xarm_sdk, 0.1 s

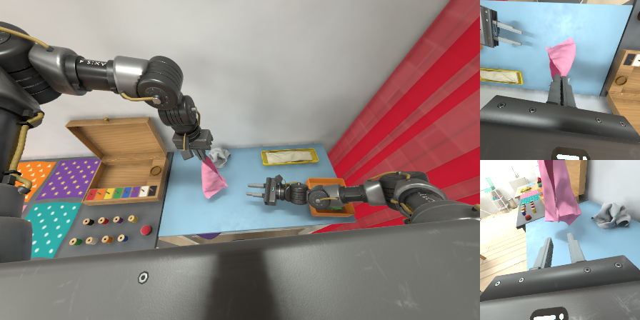R 397 -75 156, 28 92 -27, 96 -29 0, 29. L 457 102 355, 0 -10 -100, 19 98 -9, 2. Base. Head -5 57. Camera 120 -7 836, 54 -5 -84, -9 -100 0
right.set_servo_cartesian([396.6, -74.6, 155.8, -179.8, -74.2, 73.2])
right.set_gripper_position(224)
left.set_servo_cartesian([457.4, 102.1, 355.4, -174.6, 1.0, 168.9])
left.set_gripper_position(18)
base.move(0.0, 0.0, 0.0)
head.move(-4.9, 57.0)

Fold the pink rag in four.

right.set_servo_cartesian([396.5, -74.3, 155.9, -179.9, -74.1, 73.2])
left.set_servo_cartesian([454.4, 100.7, 362.5, -174.3, 0.9, 169.4])
left.set_gripper_position(31)
head.move(-4.8, 57.0)
